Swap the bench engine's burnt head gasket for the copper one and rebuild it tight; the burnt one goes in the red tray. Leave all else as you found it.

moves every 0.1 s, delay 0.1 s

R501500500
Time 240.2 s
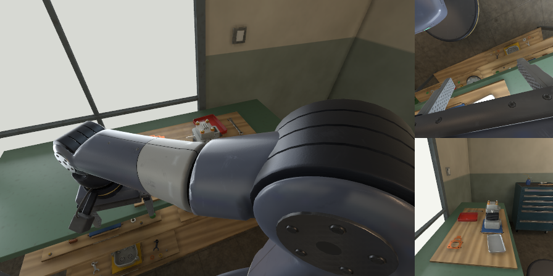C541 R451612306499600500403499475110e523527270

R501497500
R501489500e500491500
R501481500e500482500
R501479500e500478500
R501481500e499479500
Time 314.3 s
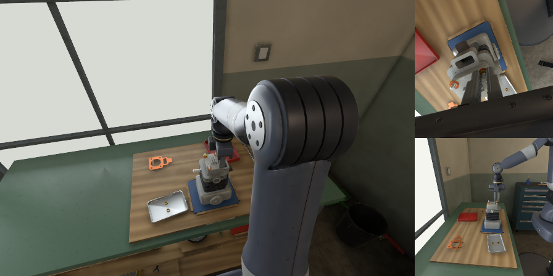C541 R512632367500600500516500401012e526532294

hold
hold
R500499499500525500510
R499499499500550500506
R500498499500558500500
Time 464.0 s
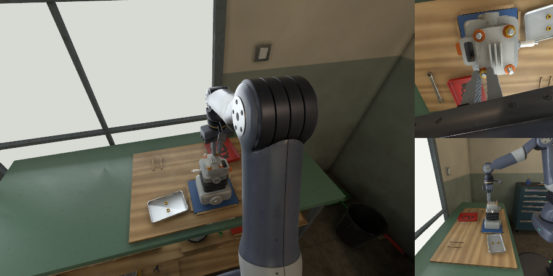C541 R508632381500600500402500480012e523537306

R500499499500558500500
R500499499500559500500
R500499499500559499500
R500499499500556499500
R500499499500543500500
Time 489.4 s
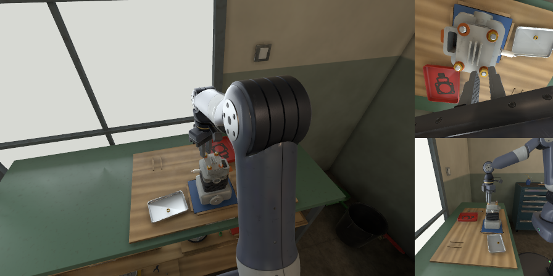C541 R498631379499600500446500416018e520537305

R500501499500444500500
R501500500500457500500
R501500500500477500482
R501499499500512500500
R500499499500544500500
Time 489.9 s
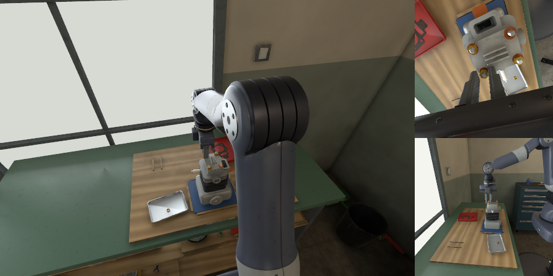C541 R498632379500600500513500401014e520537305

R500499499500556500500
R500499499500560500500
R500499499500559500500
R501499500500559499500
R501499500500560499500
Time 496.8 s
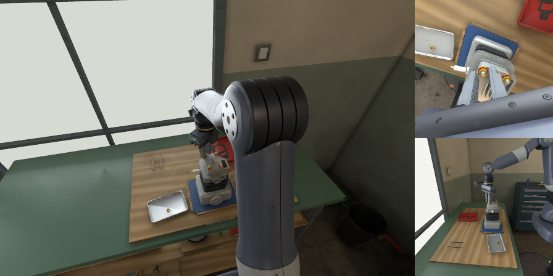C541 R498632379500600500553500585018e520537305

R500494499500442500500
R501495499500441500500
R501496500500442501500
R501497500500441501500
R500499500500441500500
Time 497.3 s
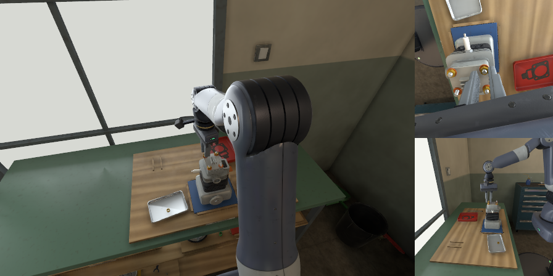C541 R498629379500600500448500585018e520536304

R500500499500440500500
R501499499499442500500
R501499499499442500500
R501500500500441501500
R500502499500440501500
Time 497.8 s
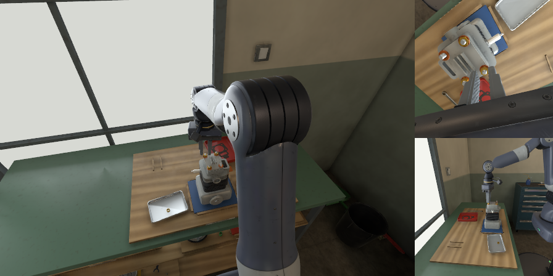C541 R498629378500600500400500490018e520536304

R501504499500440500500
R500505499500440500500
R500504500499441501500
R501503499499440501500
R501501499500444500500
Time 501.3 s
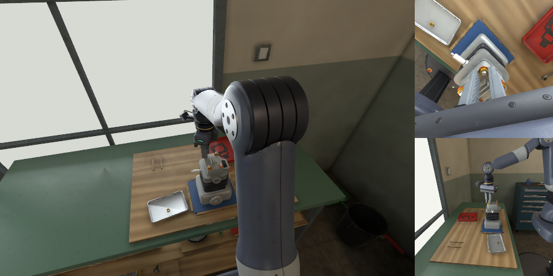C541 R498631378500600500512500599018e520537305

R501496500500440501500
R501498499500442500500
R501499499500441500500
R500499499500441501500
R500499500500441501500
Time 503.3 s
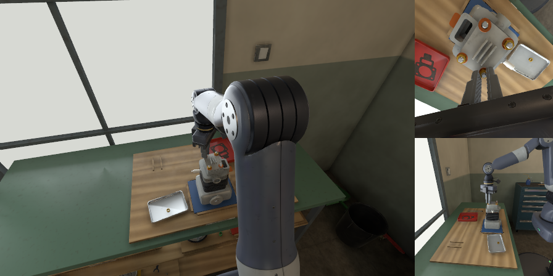C541 R498632379500600500444500417012e520537305

R501500499500559499500
R501500499500560499500
R501500499500559499500
R501500499501560499500
R501500499501560499500
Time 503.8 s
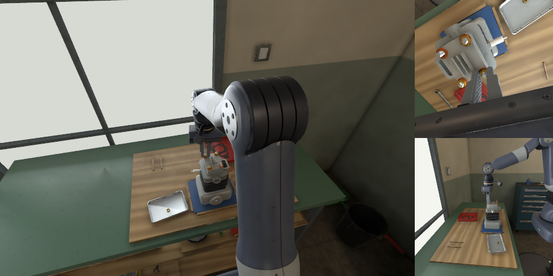C541 R498632378500600500401500513012e520537305

R501500499500561500500
R501500499500560500500
R502500499500558499500
R502500499500557499500
R502500499500543499500
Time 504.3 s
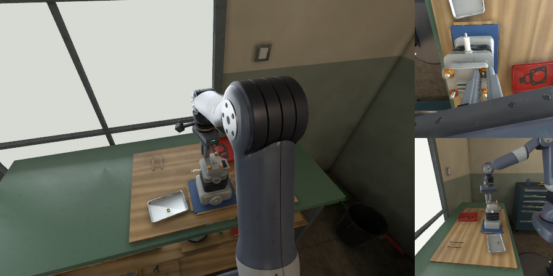C541 R498632379500600500459500591012e520537305

R502500499500528499500
R502500499500514500500
hold
hold
R501499499500500500500
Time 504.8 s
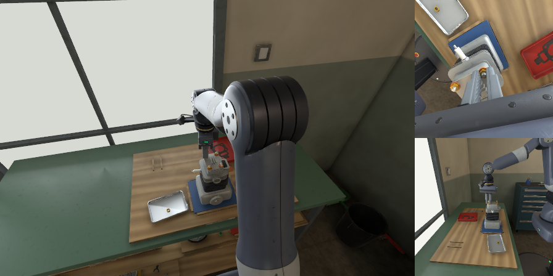C541 R498632379500600500495500600012e520537305

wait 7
R501499499500500500510
R501499499500500500506
hold
R501496499
R501489499
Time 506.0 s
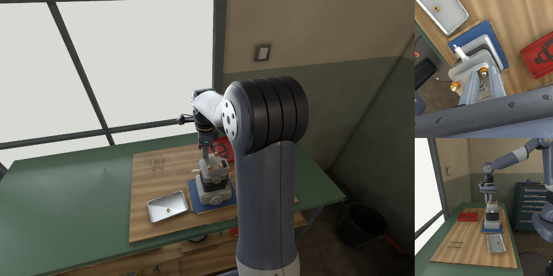C541 R498632378500600500495500600018e520537305

R497485496500494499500
R490484492500484500503
R479490484500475500500
R468500476500470500500
R462511472500467500500
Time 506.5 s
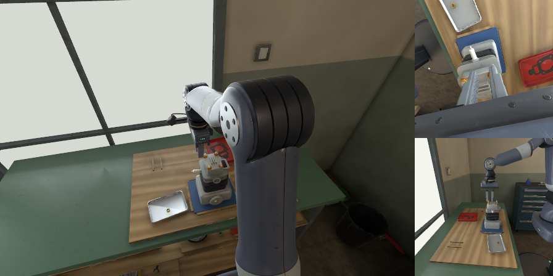C541 R491626373500600500467500594021e519535301

R462522471500463501500
R465532472499462501500
R467539474499462500500
R470543477500462500500
R472545479500462501500
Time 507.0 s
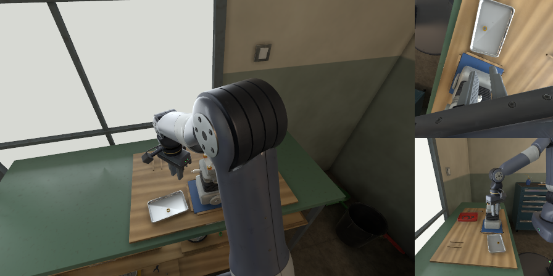C541 R471642358501600500414501551021e511536299

R477548482499461501500
R482551486500461501500
R488549490500463501500
R495544494500468501500
R499535498500476501500
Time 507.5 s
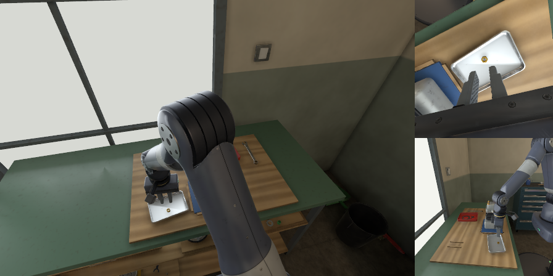C541 R461671350500600500403500476021e495547309

R500525499500483500500
R500513500500490500500
R501505500
hold
hold
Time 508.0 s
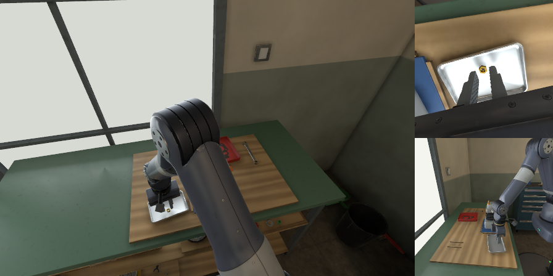C541 R460679350500600500409500460021e491551313

hold
R501499499
R501500499
R502504499
R502507499500499500500
R502508499
R501506499
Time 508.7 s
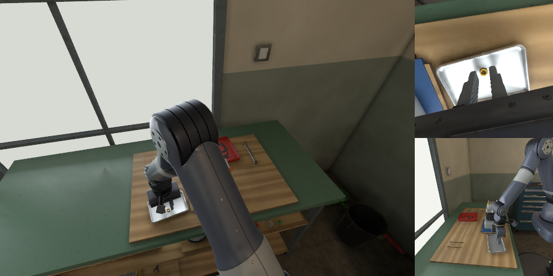C541 R461681350500600500409500459021e491552314

hold
R501500500500500501479
hold
hold
hold
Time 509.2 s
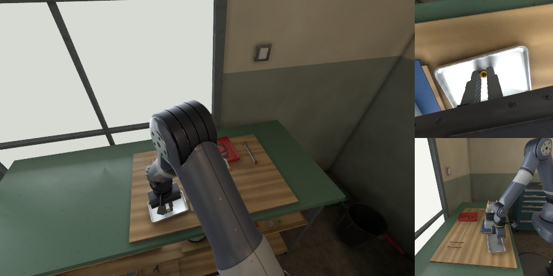C541 R461683350500600500409500459013e490553315

R501498499
R501492499
R501484500500498500500
R502472500500491500500
R505463501500483500500
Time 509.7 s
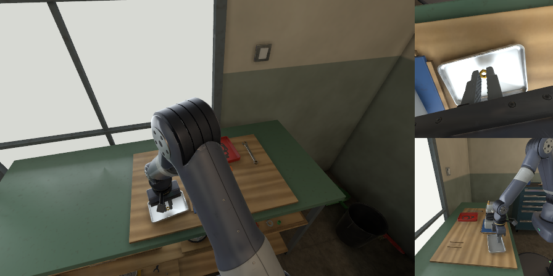C541 R461676350500600500412500453012e493549311

R512454503500476500500
R519449505500472500500
R527447507500470500500
R533450509499470500500
R535453510499471499500
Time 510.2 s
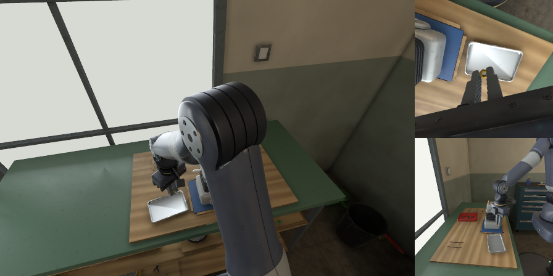C541 R472649354499600500446500416012e509536299

R536453511500470499500
R537454511500470500500
R540459512500469500500
R546470514500469500500
R551481516500469500500
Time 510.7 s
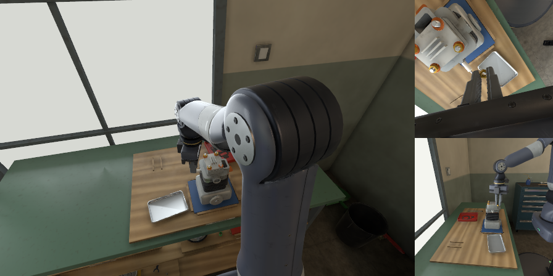C541 R491627360499600500495500400012e520531291

R550492516500472500500
R542500513500476499500
R527508508500482499500
R514512504500487500500
R505509501500493500500
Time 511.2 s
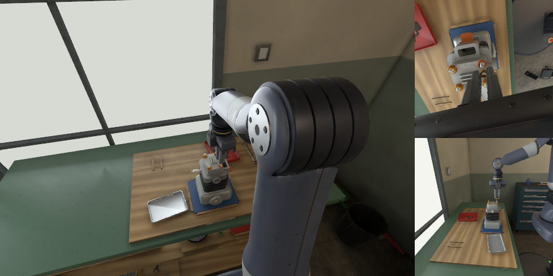C541 R512627367500600499540500408012e526531292

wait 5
R500500500
hold
hold
hold
R500501500
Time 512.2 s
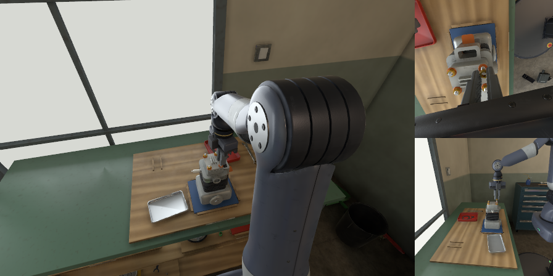C541 R512628367500600499542500409012e526531293

R500503500
R501504500
R501505500501500500500
R501505499
R500505499
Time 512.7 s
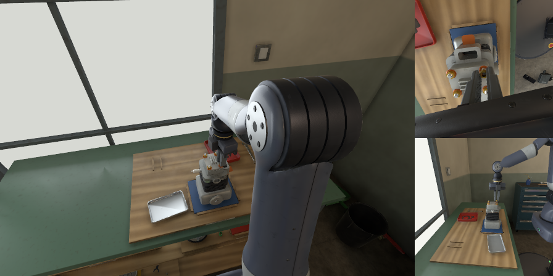C541 R512630367500600500542500409012e526531294

hold
hold
R500502499500524500500
R500502499500547500500
R500502499500556500500
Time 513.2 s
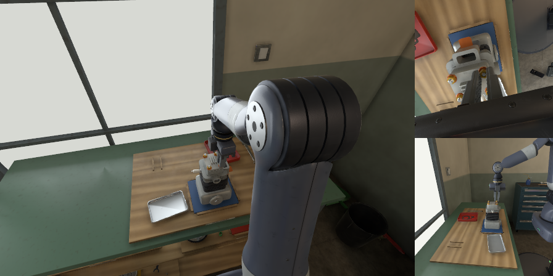C541 R512631367500600501519501402012e526532294

R500502500500557500500
R500502500500557500500
R500501500500556500500
R500501500500557500500
R500501500500556500500
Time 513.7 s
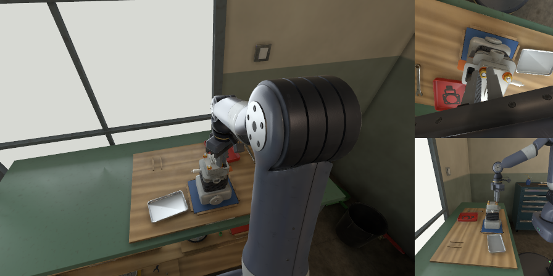C541 R512631367500600500424500436012e526532294

R500501500500556500500
R500501500500557499500
R500501500500556499500
R501501500500557500500
R501501500500557500500
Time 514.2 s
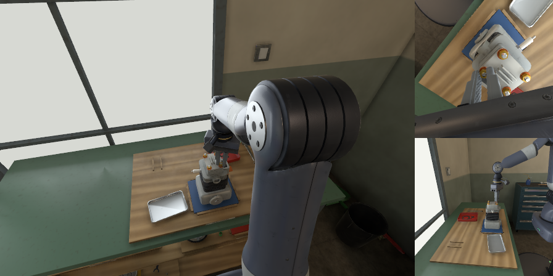C541 R512631367500600500406500534012e526532294

R501501500500557499500
R501501500500557499500
R501501500500558499500
R501501500500558499500
R501501500500556499500
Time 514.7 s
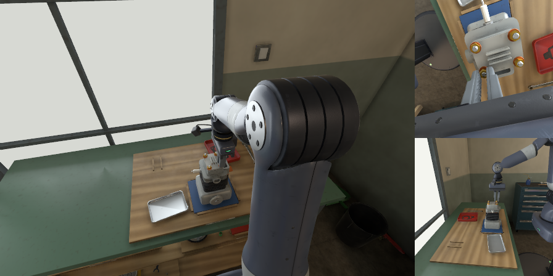C541 R512631367500600500485500599012e526532294

R501501500500556499500
R501501499501553499500
R501501499501541500500
R501500499500523500510
R501500499500488500506
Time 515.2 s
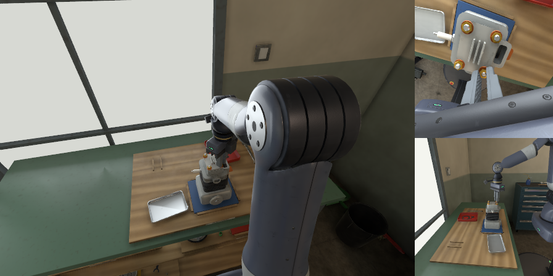C541 R512631367500600500569500572013e526532294

R501499499500457500500
R501496500500444500500
R500493500500442500500
R500494500499441501500
R500497499499440501500
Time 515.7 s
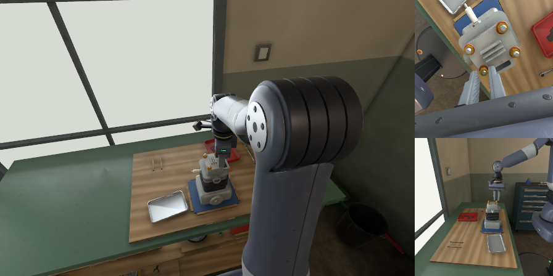C541 R512629367500600500490500600018e526531293

R501499499500440500500
R501499499500440500500
R501499500500442501500
R500500500500441501500
R500500499500441500500
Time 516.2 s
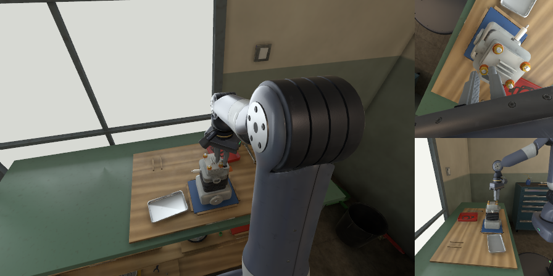C541 R512629367500600500402500522018e526531293

R501500499500442500500
R501502500500441500500
R500505500499442500500
R500505500499440500500
R501504500500441501500
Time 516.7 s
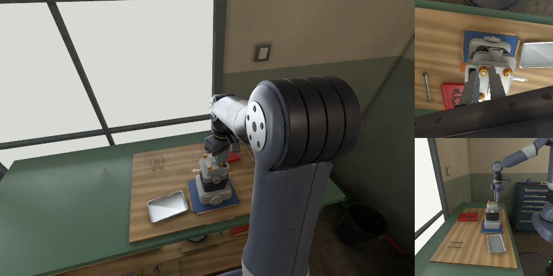C541 R512631367500600500437500422018e526532294

R501502499500441501500
R501501499500443501500
R500500499500458500500
R500499499500474500500
R500499500500488500500
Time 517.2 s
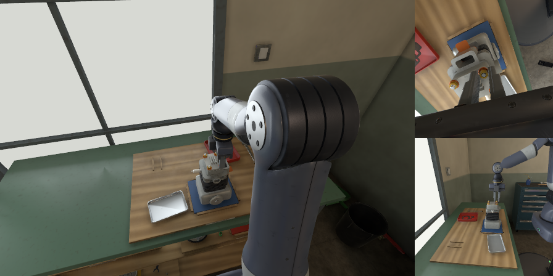C541 R512631367500600500516500401018e526532294

R501499500
hold
hold
R501500500500525500482
R500500500500550500500
R500500499500558500500
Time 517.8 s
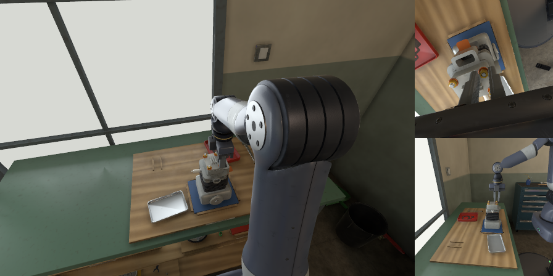C541 R512631367500600500507500400018e526532294

R500500500501558499500
R500500500500559499500
R500500500500559500500
R500500500501560500500
R500500500501560500500
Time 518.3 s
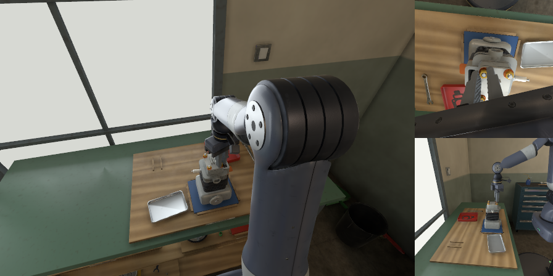C541 R512631367500600500408500460013e526532294

R500500500500559500500
R501500500500559500500
R501500501501558499500
R501500501501559499500
R501500501501560499500
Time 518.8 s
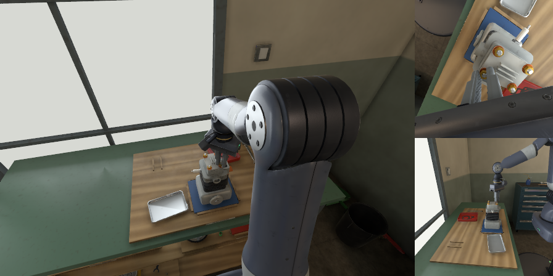C541 R512631367500600500417500555012e526532294

R502499501500559499500
R502500500500559499500
R502500500500559499500
R502500500500560499500
R502500499500556499500
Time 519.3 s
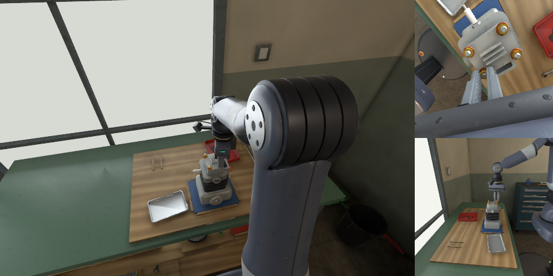C541 R512631367500600500515500599012e526532295

R502499499500542499500
R502499499500521499510
R502499498500488499506
R502498498500457500500
R501496499500443500500
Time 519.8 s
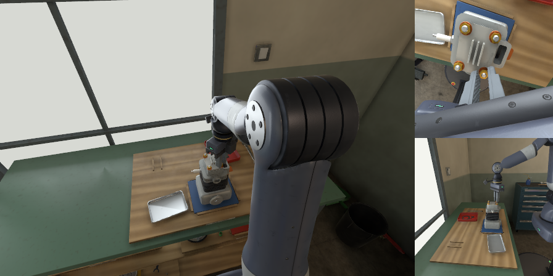C541 R512631367500600500554500584018e526532294

R501494500500441500500
R500494500500441500500
R500496500500440501500
R500499499499441501500
R501500499499441500500
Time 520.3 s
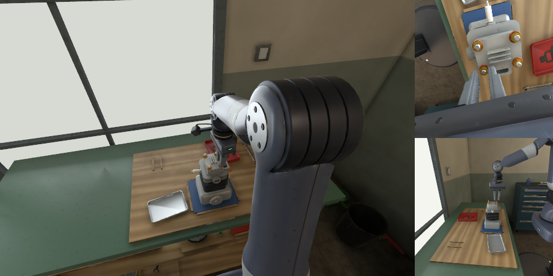C541 R512629367500600500457500590018e526531293

R501500500500440500500
R501499500500442501500
R501500499500441501500
R500500499500442500500
R500502499500442500500
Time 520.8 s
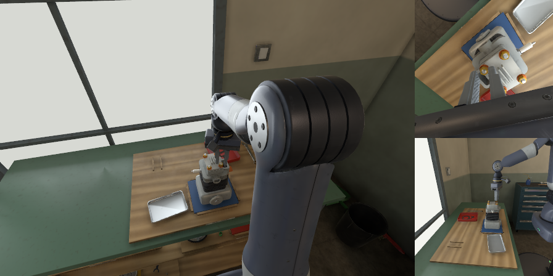C541 R512629367500600500400500500018e526531293

R500505500500441500500
R501505500500441500500
R501504500499441501500
R501502499499440501500
R500500499500444500500
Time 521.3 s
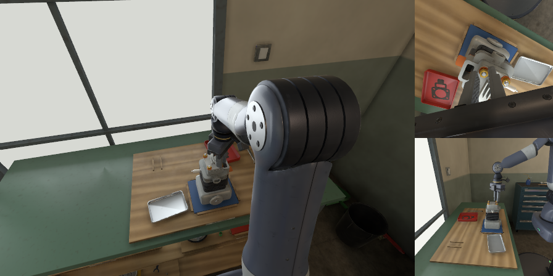C541 R512631367500600500456500410018e526532294

R500499499501457500500
R500499500500478500482
R501500500500512500500
R501500500500543500500
R501500500500557500500
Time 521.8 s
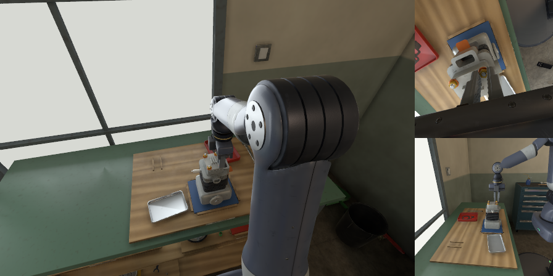C541 R512631367500600500506500400013e526532294

R501500500500559500500
R501500499500560499500
R501500499500560499500
R501500499500559499500
R501500499500559499500
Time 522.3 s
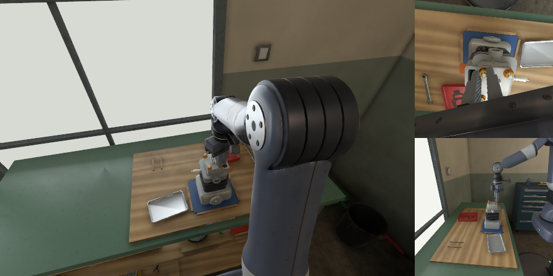C541 R512631367500600500408500460012e526532294

R501500499500559499500
R501500499501559499500
R501500500501560499500
R500500500500559500500
R500500500500558500500
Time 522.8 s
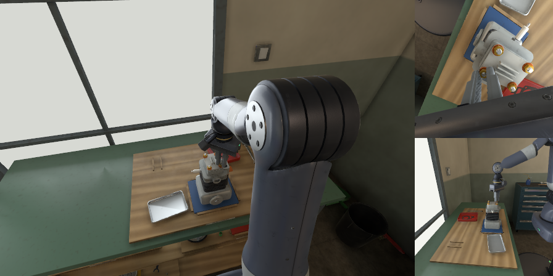C541 R512632367500600500417500556012e526532294

R501500499500558499500
R501500500500560499500
R501500499500559499500
R501500499500560499500
R500500499500556499500
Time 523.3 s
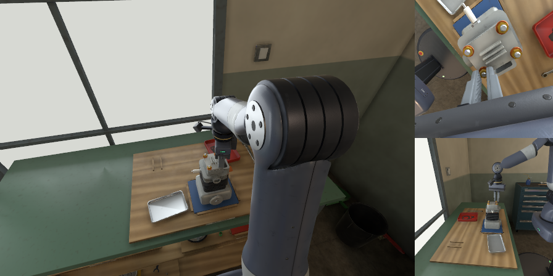C541 R512632367500600500526500597012e526532294

R500500500500542500500
R501500500500526500500
R501500500501512500500
R501500500501504500500
hold
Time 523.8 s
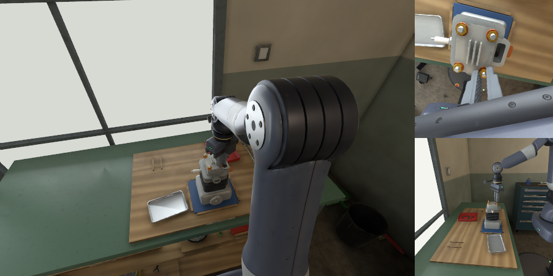C541 R512632367500600500573500568012e526532294

hold
R500499500500475500510
R500498500500450500506
R501496499500441500500
R501494499500441500500
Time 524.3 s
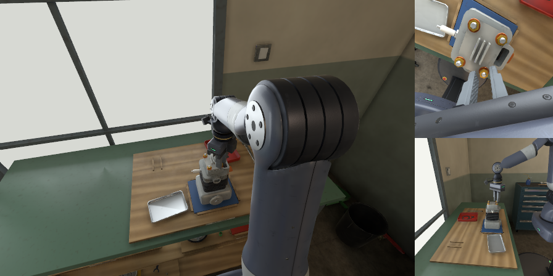C541 R512631367500600500544500590019e526532294

R500495499500441501500
R500497500499441501500
R501498500500441500500
R501499500500441500500
R500500499500442501500
